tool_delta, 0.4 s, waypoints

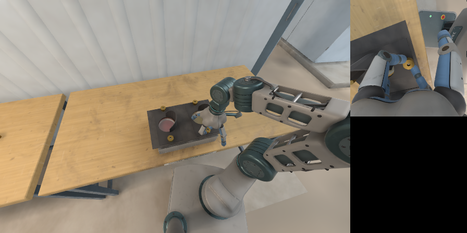R 162 551 301, 0 100 -1, -76 0 -66, 20, tips 0 -20 155, 98 0 156, 0 20 156, -98 0 156. Base. Head 7 55. Camera 687, 0 82 57, 100 0 0

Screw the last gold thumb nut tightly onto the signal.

R501501498500499521486t500531478i500500500m500453458r500500500 E500500
